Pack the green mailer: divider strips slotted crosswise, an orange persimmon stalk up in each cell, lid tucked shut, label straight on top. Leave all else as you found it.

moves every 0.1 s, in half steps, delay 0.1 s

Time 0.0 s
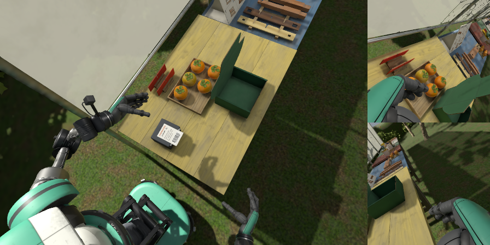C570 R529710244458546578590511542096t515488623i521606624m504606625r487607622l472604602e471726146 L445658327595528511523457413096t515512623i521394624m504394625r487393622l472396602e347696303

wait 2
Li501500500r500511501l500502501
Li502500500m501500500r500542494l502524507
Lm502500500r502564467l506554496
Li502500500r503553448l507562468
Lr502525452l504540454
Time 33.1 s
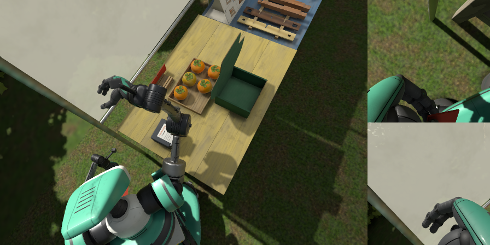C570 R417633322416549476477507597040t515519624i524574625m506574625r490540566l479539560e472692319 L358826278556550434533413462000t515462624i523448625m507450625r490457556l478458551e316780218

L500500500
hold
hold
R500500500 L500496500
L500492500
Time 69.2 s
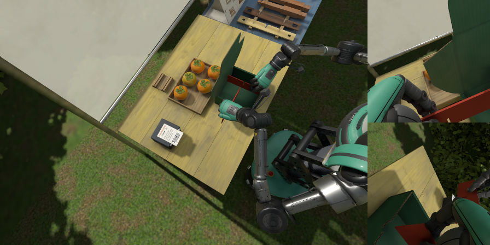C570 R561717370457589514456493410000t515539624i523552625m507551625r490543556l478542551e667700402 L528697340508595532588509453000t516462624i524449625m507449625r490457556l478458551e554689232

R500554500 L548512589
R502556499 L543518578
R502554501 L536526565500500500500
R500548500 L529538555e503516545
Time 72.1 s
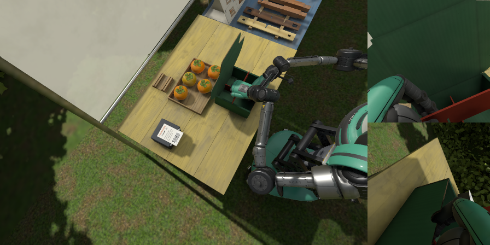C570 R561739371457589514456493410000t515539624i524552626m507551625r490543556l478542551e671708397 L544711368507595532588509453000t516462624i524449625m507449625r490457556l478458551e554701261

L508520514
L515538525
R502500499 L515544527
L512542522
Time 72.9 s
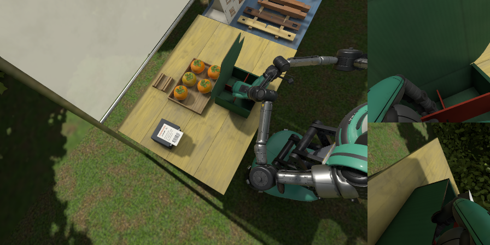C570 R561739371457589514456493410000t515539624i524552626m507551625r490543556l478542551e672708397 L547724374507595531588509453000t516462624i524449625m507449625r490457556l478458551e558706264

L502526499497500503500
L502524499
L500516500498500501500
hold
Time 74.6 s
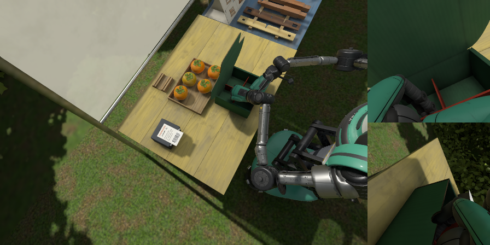C570 R561739371456589514456493410000t515538624i524552625m506551625r490543556l478542551e671708397 L547733374506596529587509452000t515462624i523449625m506448625r490457556l478458551e560708263

Rt501509497i499497498m500495497
Rt500501500i500499500m500499500
Rt500499500i500501500m500501500
Rt500498500i500502500m500501500
Rt500498500i500502500m500502500
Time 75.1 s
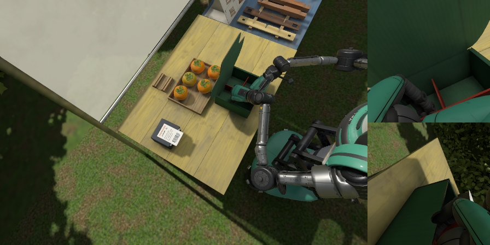C570 R561739371456589514456493410001t515537624i524553626m506553626r490543556l478542551e672708397 L547733374506596529587509452000t515462624i523449625m506448625r490457556l478458551e560708263

Rt500498500i500503500m500503500
Rt500498500
Rt500500499
Rt500501500i500503500m500504500r500499502l500499501
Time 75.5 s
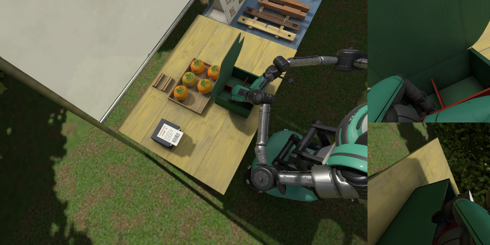C570 R561739371457589514456493410006t515535624i524556626m506556626r490543556l478542551e672708397 L547733374506596529587509452000t515462624i523449625m506449625r490457556l478458551e560708263

Rr500498506l501498505
Rt500500501r500498505l500498504
Rr500497504l501498506
Rr500499505
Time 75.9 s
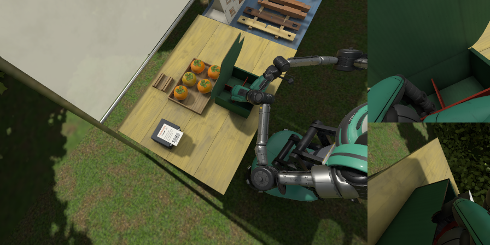C570 R561739371457589514456493410008t515535624i524558626m506559626r490541561l478540555e672708397 L547733374506596529587509452000t515462624i523449625m506449625r490457556l478458551e560708263

Rl501499504
hold
R502492499r500500502 Lt502482494i499508497m500510494
R506478498r500500501
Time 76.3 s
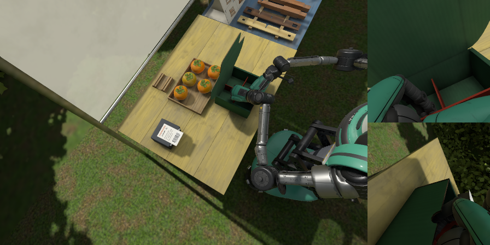C570 R561739371457589514456493410009t515535624i524559626m506559626r490540565l479539559e672708398 L547733374506596529587509452000t515462624i523449625m506449625r490457556l478458551e560708263

R510464499
R513460503
R521460511
R531464525
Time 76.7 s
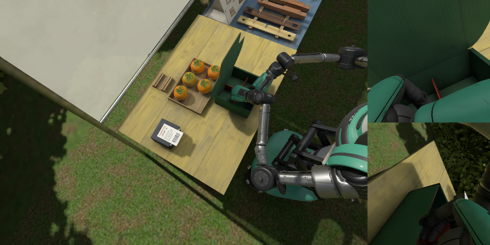C570 R563732371456589514456493410009t515535624i524559626m506559626r490540566l479539559e672706399 L547733374506596529587509452000t516461624i525449626m508448625r490457556l478458551e560708263

R539466537
R544468540
R549468545
R555468554
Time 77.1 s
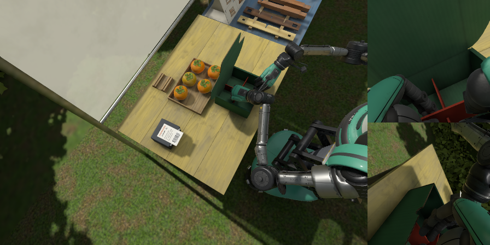C570 R572725378456589514456493410009t515535624i524559626m506559626r490540566l479539559e680703403 L547733374506596529587509452000t516461624i525449626m508448625r490457556l478458551e560708263

R564466562
R569466565
R563470558
R549478545
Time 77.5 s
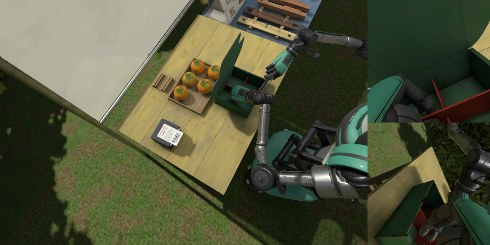C570 R587717392456589514456493410009t515535624i524559626m506559626r490540566l479539559e696696407 L547733374506596529587509452000t516461624i525449626m508448625r490457556l478458551e560708263

R530486529
R512492515
hold
hold
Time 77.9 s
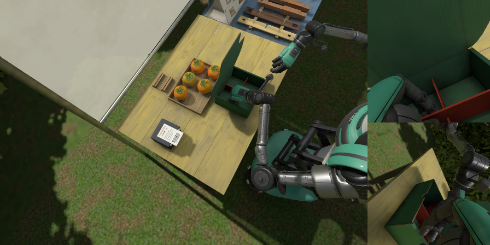C570 R591715396456589514456493410009t515535624i524559626m506559626r490540566l479539559e699694408 L547733374506596529587509452000t516461624i525449626m508448625r490457556l478458551e560708263

hold
L500502500499500502500
L500506500499498502500
L500512500497498503500e499498502
L501514498e498498501
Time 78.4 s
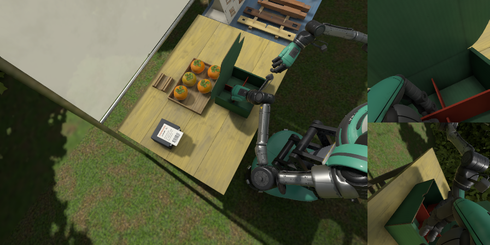C570 R591715396456589514456493410009t515535624i524559626m506559626r490540566l479539559e699694408 L547733374505596528587510452000t516461624i525449626m508448625r490457556l478458551e560709264

L499512498
L499514498
L500514500500498500500
L500514500
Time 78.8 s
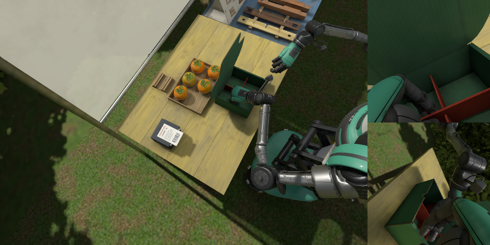C570 R591715396456589514456493410009t515535624i524559626m506559626r490540566l479539559e699694408 L547736374504596527588510453000t516461624i525449626m508448625r490457556l478458551e560709263

L500514500502500499500
L499512498
L499512498
L500500500
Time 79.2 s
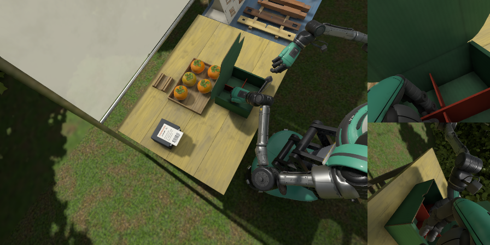C570 R591715396456589514456493410009t515535624i524559626m506559626r490540566l479539559e699694408 L547737374504596529588510453000t516461624i525449626m508448625r490457556l478458551e561709263

hold
hold
hold
hold
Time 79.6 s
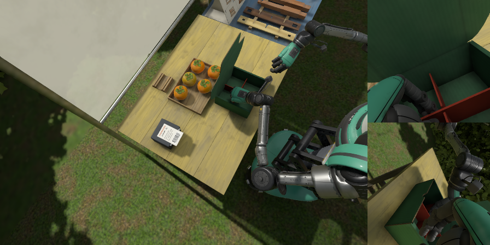C570 R591715396457589514456493410009t515535624i524559626m506559626r490540566l479539559e699694408 L547737374504596528588510453000t516461624i525449626m508448625r490457556l478458551e560709263

hold
L500500500498500501500t501488496i498506498m498506497
Lt500497499i499501499m500502499
Lt500501500i500499500m500499500
Lt500502500i500499500m501499500
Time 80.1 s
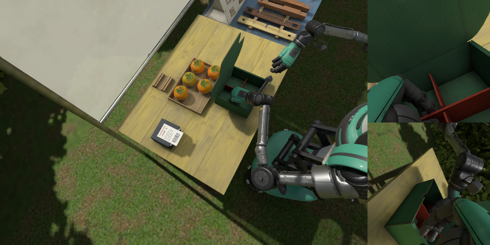C570 R591715396456589514456493410009t515535624i524559626m506559626r490540566l479539559e699694408 L547737374504596528588510453000t516462625i524448626m508447626r490457556l478458551e560709263

Lt500502500i500498500m500498500
Lt500502500i500498500m500498500
L500500500t500506500i500491500m500492500r500501502l500501501
Lt499505500i500492500m499493500r500503503l501503503
Lt499502500i499494500r500502506l500501504
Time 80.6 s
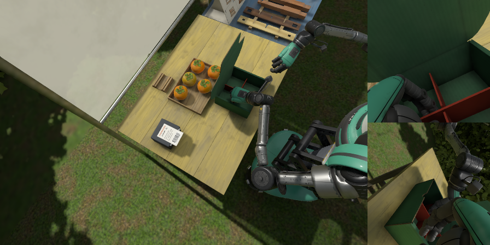C570 R591715396457589514456493410009t515535624i524559626m506559626r490540566l479539559e699694408 L547737374504596527588510453006t516465625i525445626m508444626r490457556l478458551e560709263

Lm499499500r500501504l500501503
Lr500500503l500499504
Lr500500502l501501504
Lr500500502l501501504
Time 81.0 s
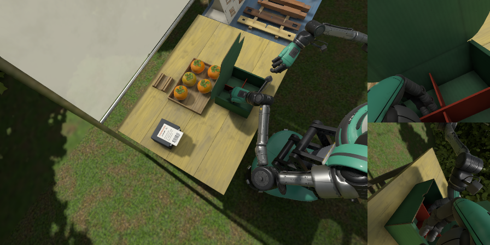C570 R591715396457589514456493410009t515535624i524559626m506559626r490540566l479539559e699694408 L547737374504596527588510453014t515468625i524439626m507439626r490460562l478460555e560709263

Lr500500502
Lr500500502
L500490500t500503500i500497500m499497500r500500502
L500462500t500508500i500492500m499491500r500500502
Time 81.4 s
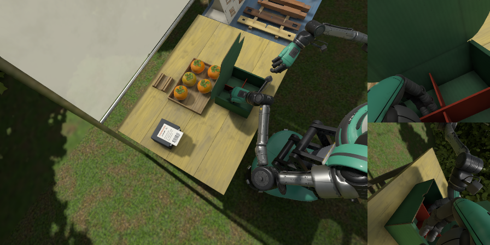C570 R591715396457589514456493410009t515535624i524559626m506559626r490540566l479539559e699694408 L547737374504596527588510453014t515468625i524439626m507439626r490460564l479461559e560709263

L497434497502500499500t500514500i500487500m500486500
L489420482503502497500t500517500i500483500m500483500
L475426461505506495500t500516500i500484500m500484500
L457442437508508490500
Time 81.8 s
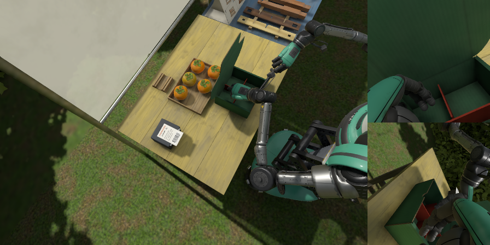C570 R591715396456589514456493410009t515535624i524559626m506559626r490540566l479539559e699694408 L545724371506596529587509452044t515482625i524423626m506423626r490460566l479461559e558707263

L443460418509510487500e482462401
L437470409509512487500
L435470408507512488500
L434474412504512491500
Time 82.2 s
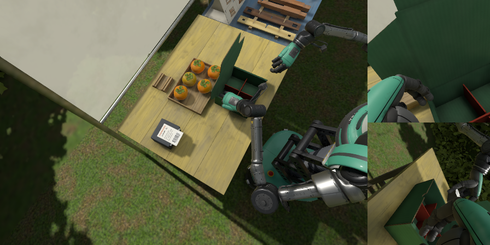C570 R590715396456589514456493410009t515535624i524559626m506559626r490540566l479539559e699694408 L534716354516593534584505446059t515490625i524416626m506416626r490460566l479461559e555699245

L430480415501510496500
L425488418498508499500
L422492421494506502500
L419496426489506507500
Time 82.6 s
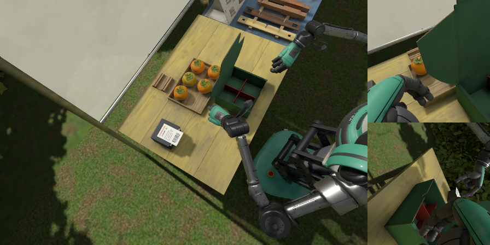C570 R591715396456589514456493410009t515535624i524559626m506559626r490540566l479539559e699694408 L516712335521593532580503440060t515490625i524416626m506416626r490460566l479461559e556687226

L416502431486504510500
L414506433485504514500
L414508433483504515500
L414508433481504515500
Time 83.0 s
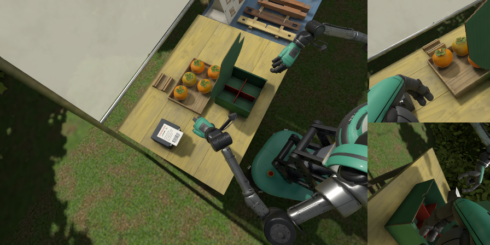C570 R591715396456589514456493410009t515535624i524559626m506559626r490540566l479539559e699694408 L501713322515596523578503437060t515490625i524416626m506416626r490460566l479461559e556683223

L412508434481502515500
L415510435484502517500
L420508440485502514500
L435506451487502512500
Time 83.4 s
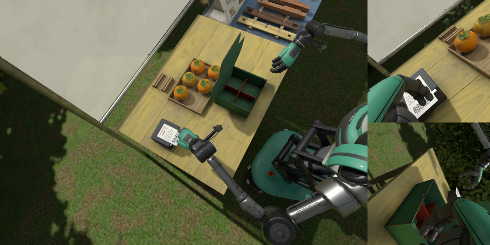C570 R591715396456589514456493410009t515535624i524559626m506559626r490540566l479539559e699694408 L482715308505599511576503435060t515490625i524416626m506416626r490460566l479461559e555682224

L456504466490502509500
L478502481
hold
L500500500
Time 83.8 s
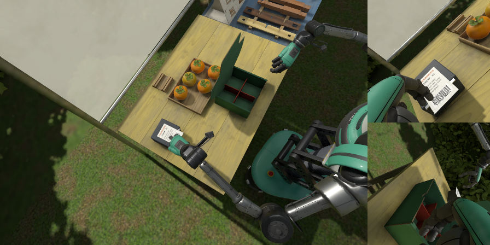C570 R591715396457589514456493410009t515535624i524559626m506559626r490540566l479539559e699694408 L474716302500600505575503434060t515490625i524416626m506416626r490460566l479461559e554682227

hold
B500501499
B500505491
B501512478
B502520464
